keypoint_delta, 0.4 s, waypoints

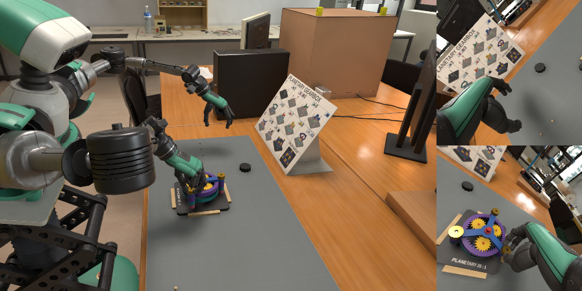R -73 549 725, 0 100 0, 100 0 -3, 13, tips 12 33 123, 26 61 125, 3 61 124, -10 43 56, -22 42 51. L 5 516 1098, 0 100 0, -99 0 11, 67, tips 15 -6 124, 24 -88 125, 6 -87 125, -10 -40 66, -21 -39 60. Base. Camera 1377, 1 49 87, 100 -2 0

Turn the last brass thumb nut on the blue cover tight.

R503501499511501502486501501t515527488i495484494m503491496r500500500l500500500 L501501500504499500495499501t500500500i500500500r500500500l500500500 B500500500
